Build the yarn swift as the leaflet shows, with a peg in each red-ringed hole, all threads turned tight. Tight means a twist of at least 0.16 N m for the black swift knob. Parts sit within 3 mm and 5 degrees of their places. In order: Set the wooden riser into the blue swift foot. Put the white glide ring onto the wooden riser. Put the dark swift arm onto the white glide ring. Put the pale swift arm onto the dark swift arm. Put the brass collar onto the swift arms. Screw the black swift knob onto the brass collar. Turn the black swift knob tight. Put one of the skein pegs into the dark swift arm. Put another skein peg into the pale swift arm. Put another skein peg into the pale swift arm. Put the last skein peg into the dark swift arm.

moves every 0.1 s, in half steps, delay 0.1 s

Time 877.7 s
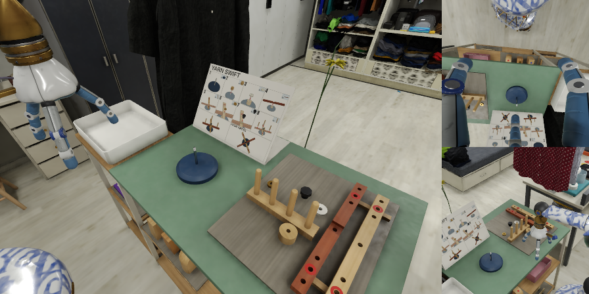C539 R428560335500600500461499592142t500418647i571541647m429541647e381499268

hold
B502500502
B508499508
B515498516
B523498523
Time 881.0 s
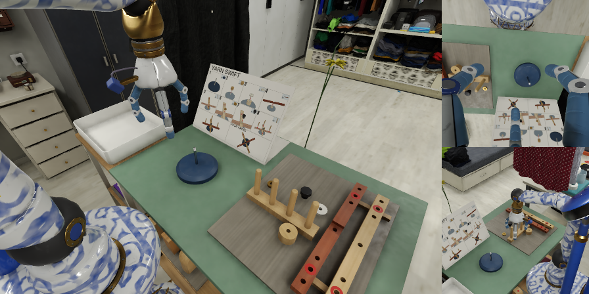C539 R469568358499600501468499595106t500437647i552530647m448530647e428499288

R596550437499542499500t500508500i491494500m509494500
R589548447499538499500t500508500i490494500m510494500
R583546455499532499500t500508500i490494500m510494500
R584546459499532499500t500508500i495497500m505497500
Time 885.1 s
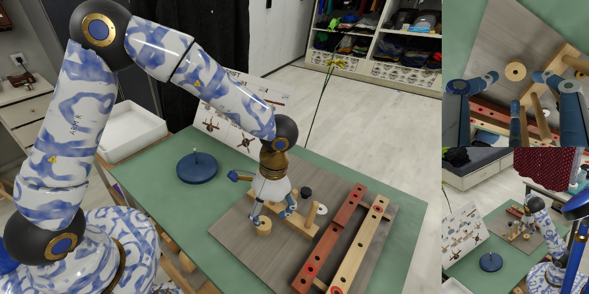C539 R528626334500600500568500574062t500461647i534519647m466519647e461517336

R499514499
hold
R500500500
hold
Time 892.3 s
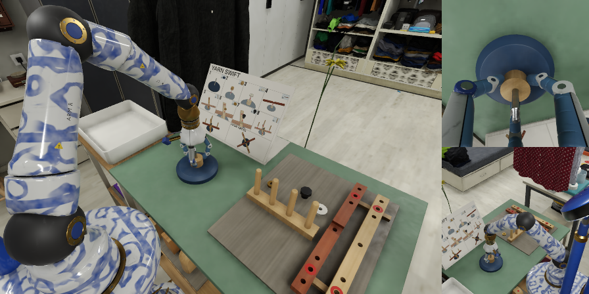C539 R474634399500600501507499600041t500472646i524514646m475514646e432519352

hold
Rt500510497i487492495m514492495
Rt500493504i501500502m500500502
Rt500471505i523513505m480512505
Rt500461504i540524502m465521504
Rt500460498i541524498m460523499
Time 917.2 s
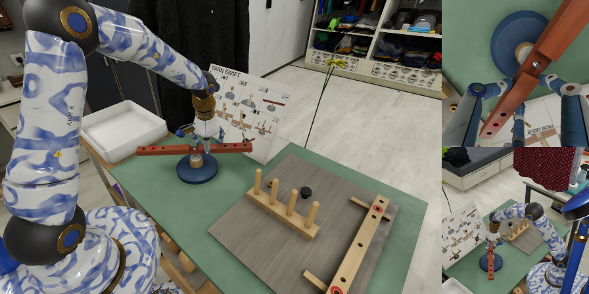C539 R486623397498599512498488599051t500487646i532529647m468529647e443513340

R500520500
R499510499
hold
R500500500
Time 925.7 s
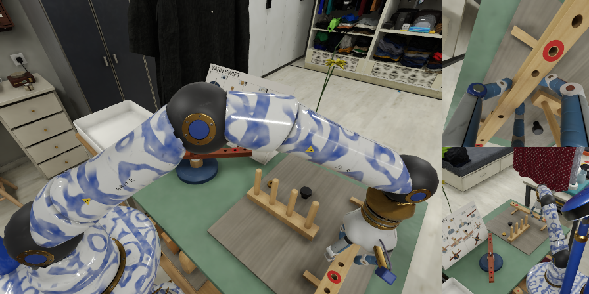C539 R572625307500600501427499568051t500486646i532529647m468529647e495538311

R476432519500492500500e468462511
R471440522501490501500e468466513
R474454522501492501500e472472509
R475466520500494503500e476474505
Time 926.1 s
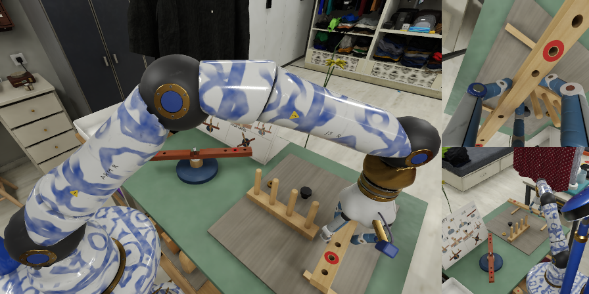C539 R567611311500600501423499564051t500486646i532529647m468529647e488529313

R467466526500492503500e470470508
R453460538501488501500
R437458548501486501500
R426460557500484503500
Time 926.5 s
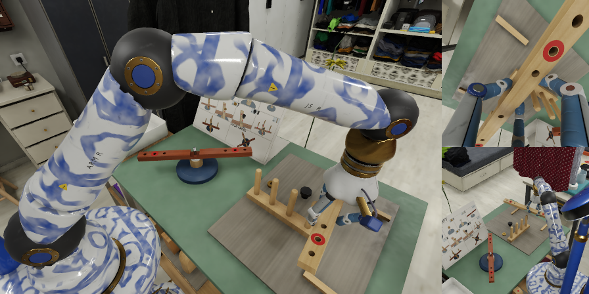C539 R556602319499600501418498557051t500486646i532529647m468529647e478520315

R418468565500482503500
R409476571500480503500
R407484571501480504500
R408490570501482504500
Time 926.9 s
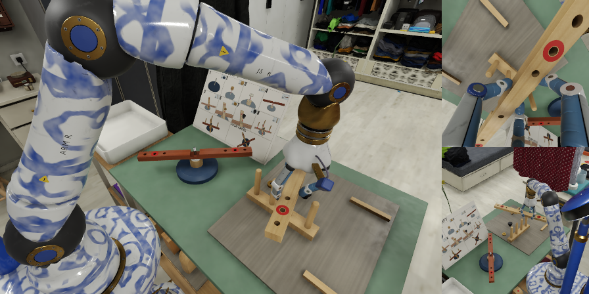C539 R537597334497600501411497545051t500486646i532529647m468529647e463510316

R414496567500482506500
R419500564501484504500
R418504565501482504500
R412508568501482504500
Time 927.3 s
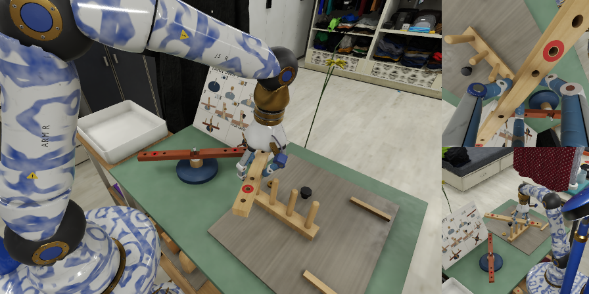C539 R521597346495600500406495535051t500486646i532529647m468529647e455506316

R409512571501482504500
R409516571501482504500
R409520571501480504500
R409524571503480503500
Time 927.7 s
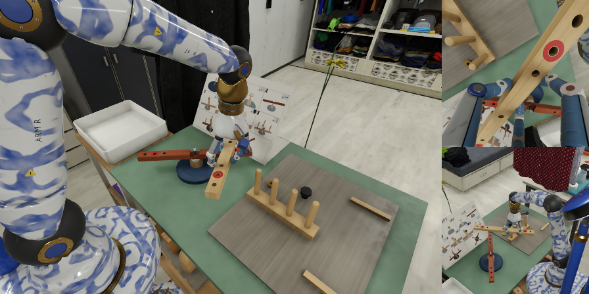C539 R499601364493600499402493519051t500486646i532529647m468529647e446504317

R411528570503480503500
R415530565503480503500
R428532555504480504500e489506526
R443530542503482506500
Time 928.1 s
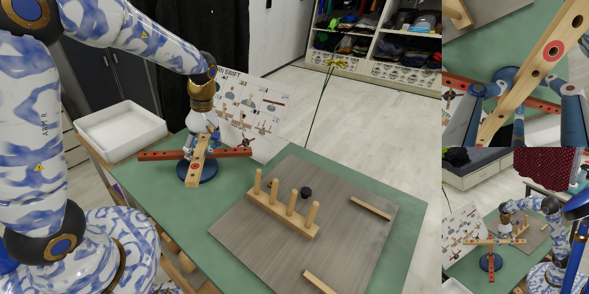C539 R482607376491600499401491506051t500486646i532529647m468529647e444504320

R465524528503488503500
R483518514501494501500
R493510504
hold
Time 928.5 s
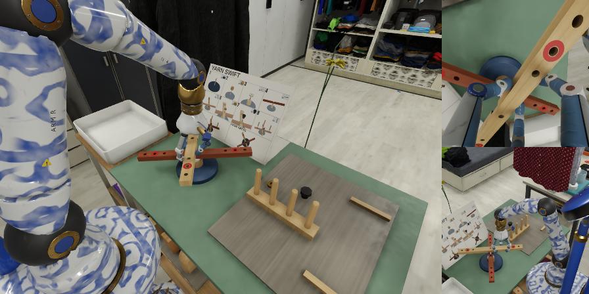C539 R475612382490599499401490498051t500486646i532529647m468529647e443506325

R501498499503500500500
hold
R500498500
R500500500501500501500
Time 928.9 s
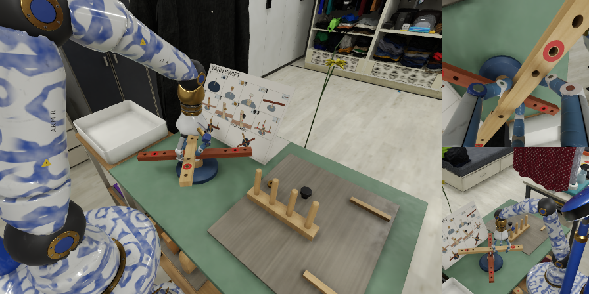C539 R475612382490599499401490498051t500486646i532529647m468529647e443506325

R503508500504498504500
R507516498507498504500
R504522499506498503500
R501524499503498503500
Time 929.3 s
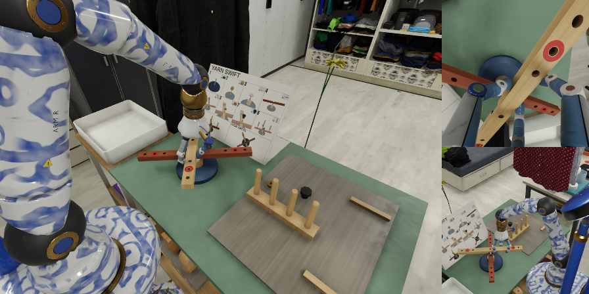C539 R476615381488599502401488497051t500486646i532529647m468529647e444506325

R500522500
R500522500
R500522500
R500524500
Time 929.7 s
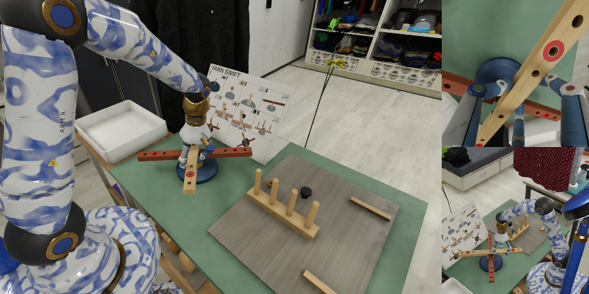C539 R476621381486599502401487496051t500486646i532529647m468529647e447508328

R500526500
R500528500
R500524500
R499516499
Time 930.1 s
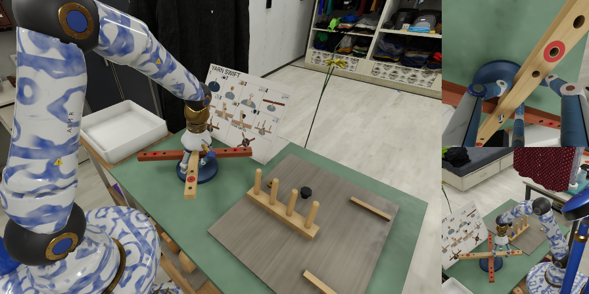C539 R476627382486599502401487496051t500486646i532529647m468529647e449510331

R499508499503500500500
hold
hold
hold
R500498500500500500500t500499500i499496500m501496500
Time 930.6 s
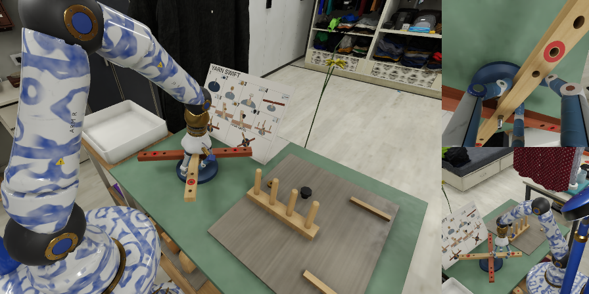C539 R476628381486599503401487496051t500486646i532529647m468528647e450510331

Rt500501500i499500500m501500500
R497498500t500499500i501501500m499501500
R494498500t500500499i502501500m498501500
R493498499t500499499i503501500m497501500
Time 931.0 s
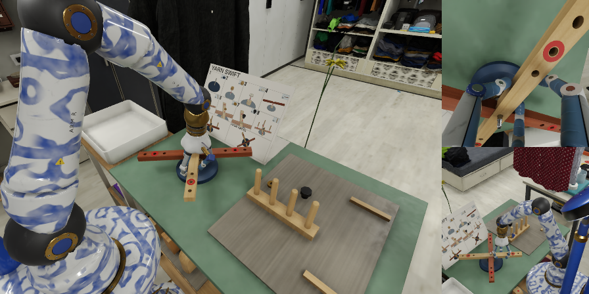C539 R475627381487599503401487496054t500483647i532531647m467529647e449510331

R492498500t500498499i504501500m496501500
R489498500t500489500i508500500m493500500
R489498500t500481500i509496500m495496500
R493492499t500481500i506495500m497495500
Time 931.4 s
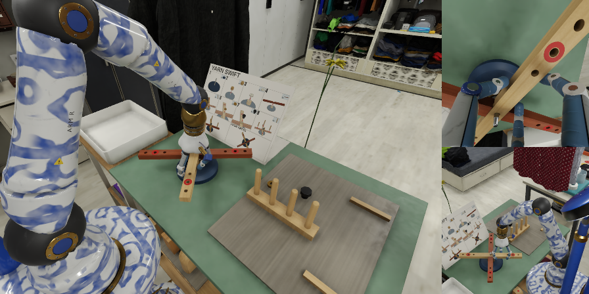C539 R473627382487599503401487496067t500473646i539530647m461529648e448509330

R499482499t500490500i502495499m501494499
R500472500t500498500i498496499m503495499
R500466500m503496499
R500472500i498497500m504497500
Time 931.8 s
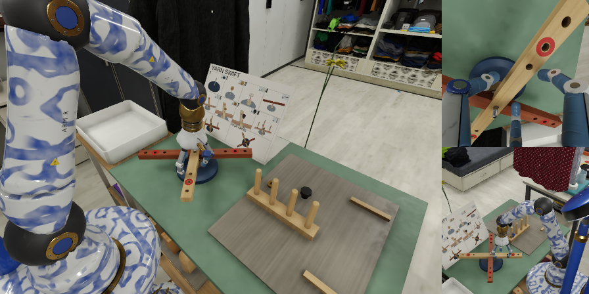C539 R473622381487599504401487496069t500463646i540525646m463522647e446507328

R500480500i498497500m504497500
Ri497497500m504497500
Ri496498500m504498500
Ri496498500
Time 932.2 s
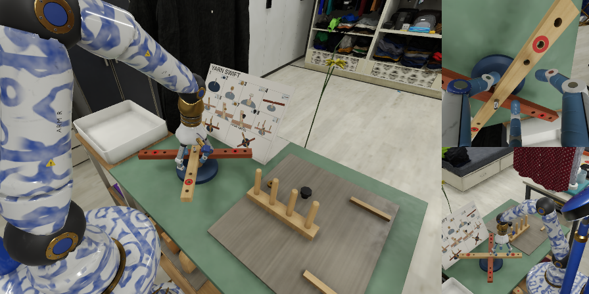C539 R473619381487599503401487496063t500463646i538522646m466520647e445507326

Ri495498500
Ri496498500m500499500
Rt500493502i503501502m494503502
Rt500483504i517509504m482510504
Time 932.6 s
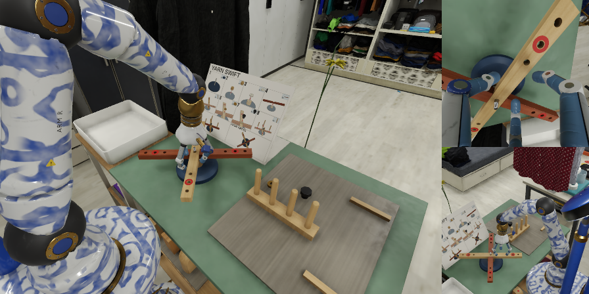C539 R473619381486599503401487496059t500463646i533520646m468519647e445507326

Rt500465502i528516502m471517502
Rt500464499i529517499m471517499
Rt500475497i523513496m476514496
Rt500487497
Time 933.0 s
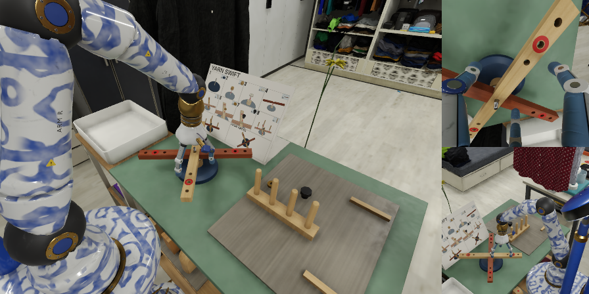C539 R473619381486599503401487496135t500423648i565538649m435537649e445507326

Rt500493498
Rm498501499
hold
R501498499t500507500i497499500m502498500
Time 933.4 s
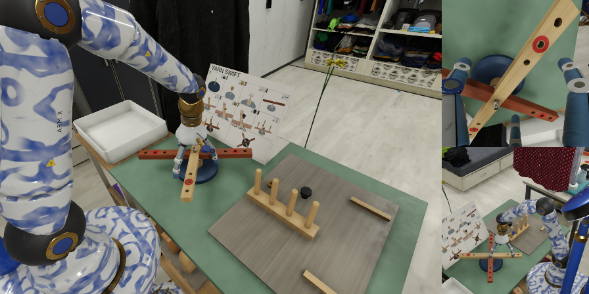C539 R473619381486599503401487496142t500417646i571541647m429541647e445507326

R503488500500502500500t500513500i492496500m507496500
R507478498497508500500t500512500i489494500m510494500
R518474498496528499500t500510500i490494500m510495500
R528474497493550499500t500507500i491494500m509495500
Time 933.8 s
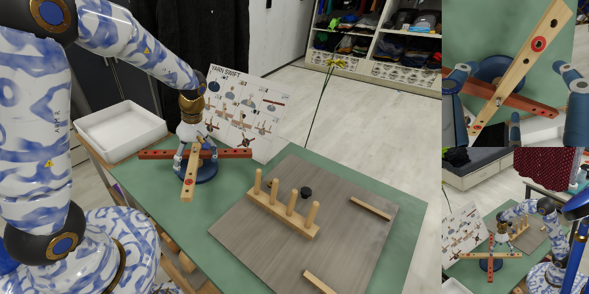C539 R474616381487599503401487501126t500429647i561536647m438536647e445506326

R538478498492566500500t500505500i490494500m509495500
R548482496490576499500t500504500i490494500m509494500
R555488495490578499500t500505500i490495500m509494500
R557492496490578499500t500507500i490495500m509495500
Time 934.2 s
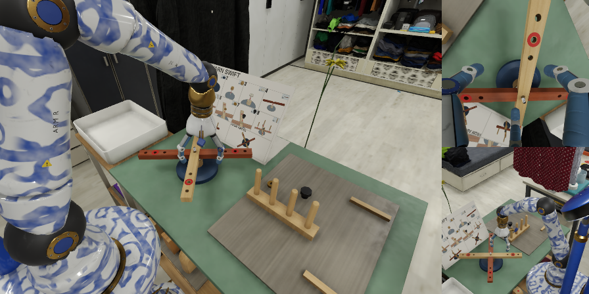C539 R485611380489599503418489557102t500437647i549528647m449529647e446507326

R558496495491578497500t500508500i490494500m510495500e510512524
R561498495491576497500t500508500i490494497m510495500e509514525
R561502495493576499500t500508500i490494493m510494496
R559506496494572497500t500508500i490494489m510494491
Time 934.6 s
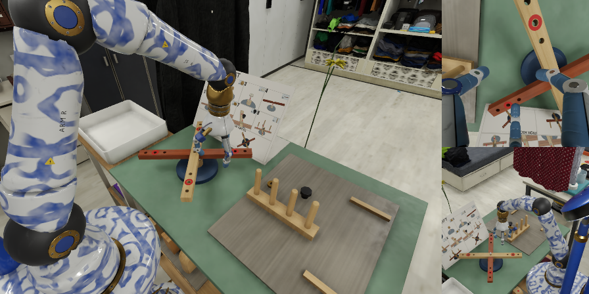C539 R496611379491600502457494590081t500446647i538522645m459524647e448509330

R552506495494564497500t500508500i490494489m510494488
R545506493494558497500t500511494i491495492m510494489
R542508496494552497500t500512490i497498496m505497494
R541508498497548497500t500512488i498499498m503498497
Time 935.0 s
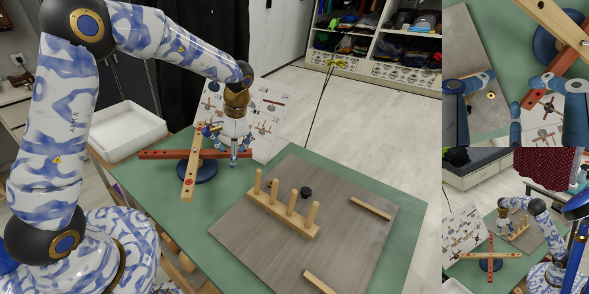C539 R507612378493600501503499600053t500458644i526515633m473516634e452513335

R542510496497550497500t500512491i498499500m503498499
R544514495497556497500t500509499i494497498m506497498
R551518496497564497500t500496503i499499500m502499500
R557520496497570497500t500497499
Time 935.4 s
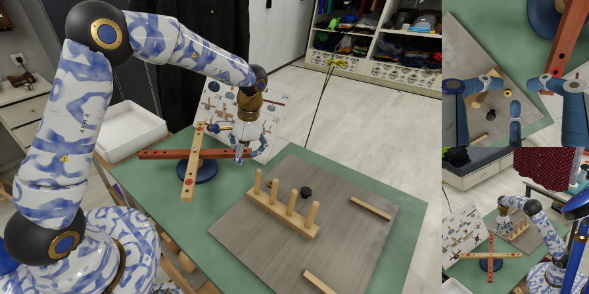C539 R517615378494600501542501591038t500471635i522513632m477513632e456517340

R558524495496576496500t500500496i502501501
R559528493496578496500t500504496e523542536
R558534495499578496500t500504498
R554540496499578496500t500499500i498499499m502499499
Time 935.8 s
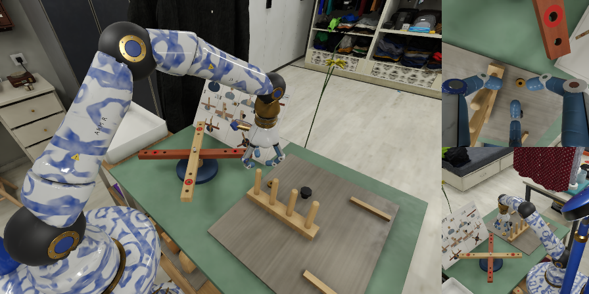C539 R531622377497600501588503547040t500471632i524514633m476514633e464528348

R547546495499576496500t500502500i500501500m499500500
R540550496499570496500
R528548497499556496500i501501500m499501500
R518542498500540497500
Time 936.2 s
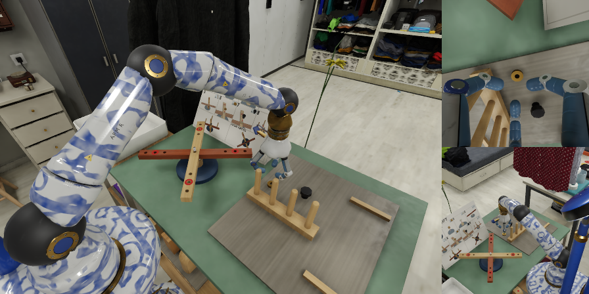C539 R540632376499600500600501497039t500472632i524514632m476514632e469538353

R507532498500522497500
R503522500500508497500
R500510500501502499500
hold
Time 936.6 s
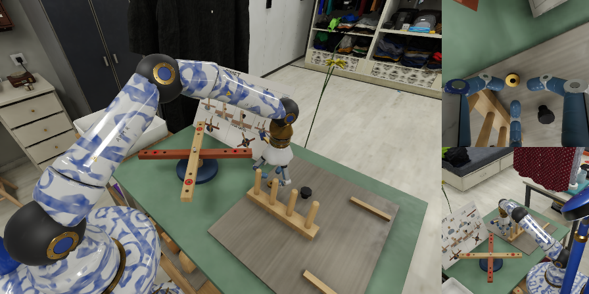C539 R541637376500600500599500486039t500473632i524514632m476514632e470541355

hold
R497508500
R494518497
R494528497499500499500
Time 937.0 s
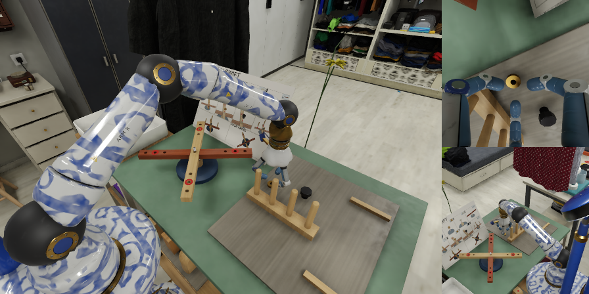C539 R541639375500600500599500487039t500473632i524514632m476514632e470541355

R496534499
R499528501
R500518500
hold
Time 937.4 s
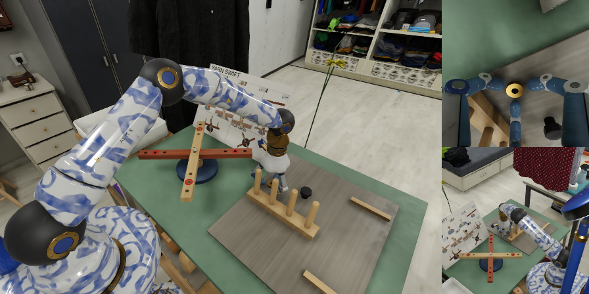C539 R540645375500600500599500486039t500473632i524514632m476514632e471544356

hold
hold
Rt500505500i496497500m504498500
hold
Rm504498500
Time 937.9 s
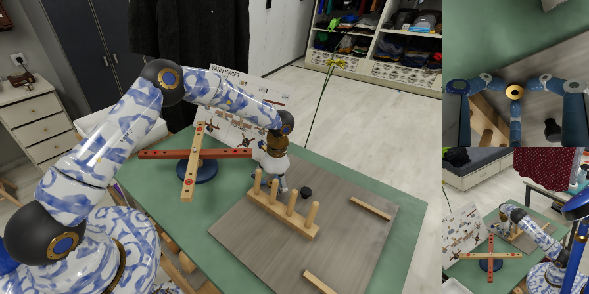C539 R540645375500600500599500486033t500476632i522512632m479513632e471544356

Rt500503500i496498500m504497500
Ri496498500m504497500
Rt500503500i496498500
Rt500503500i496498500m504498500
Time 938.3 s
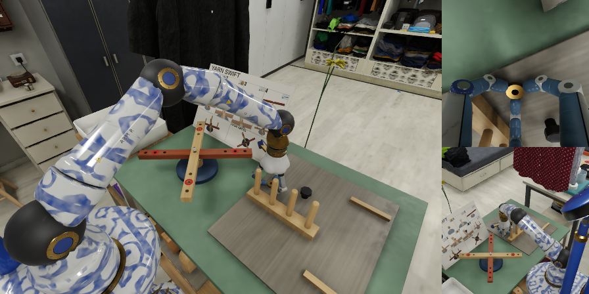C539 R540645375500600500599500486025t500479633i517510632m482510633e471544356

Rt500499500i499500500m501500500
Rt500501498i497498498m503498498
Rt500503497i495497496m506496496
Rt500505497i493496495m507496495
hold
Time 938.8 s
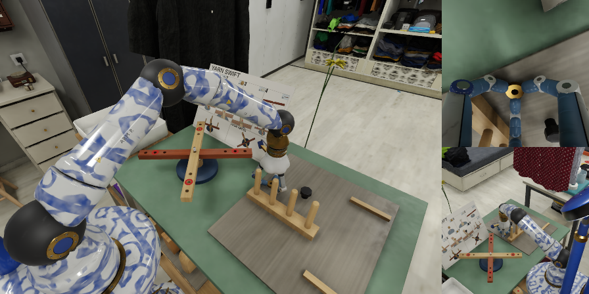C539 R540645375500600500599500486023t500479632i516509632m483509632e471544356

Rt500504498i494497497
Rm506497497
hold
hold
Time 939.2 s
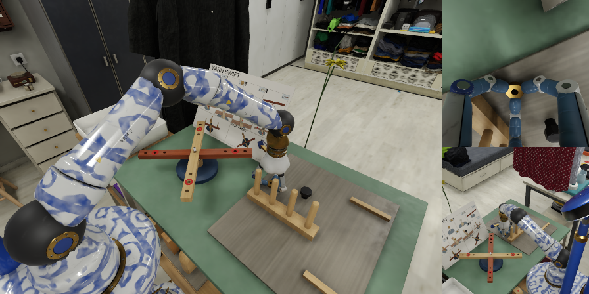C539 R540645375500600500599500486022t500480632i516509632m484509632e471544356

R500484500
R500466500
R499444499
R497428500t500505498i494496497m507496496e480470492
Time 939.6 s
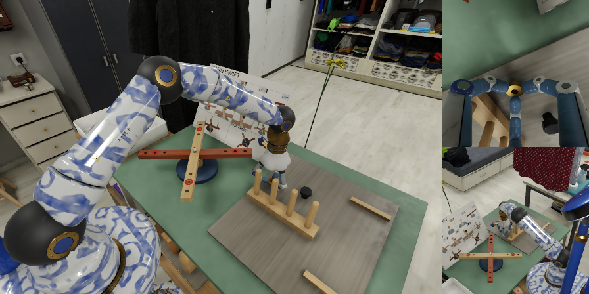C539 R540641375500600500599500487022t500480632i516509631m484509632e470542355

R493430502500496500500
R480442509500490500500
R454446516500478500500
R424444527499466501500
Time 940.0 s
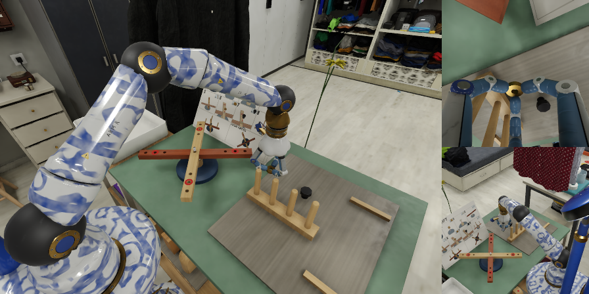C539 R537627376501600500600499492022t500480632i516509632m484509632e466535353

R399448536499460501500
R385458542499456501500
R388468539499458501500
R395476537499462501500
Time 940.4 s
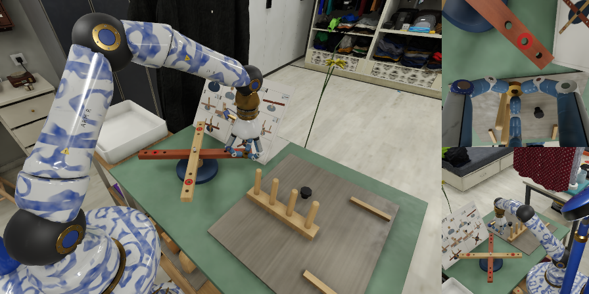C539 R515616384501600500597499522022t500480632i516509632m484509632e451522350

R389480540500462503500e439470483
R381482543500458503500
R385488542499456501500
R399494536499460501500
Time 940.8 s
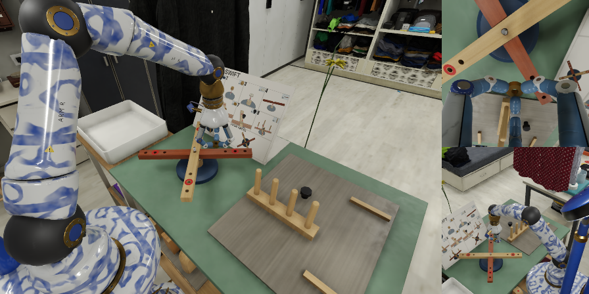C539 R488612394501600500584499554022t500480632i516509632m484509632e434513343

R420500528499466501500
R442504520499472501500
R468506513500482503500
R485506507500490503500
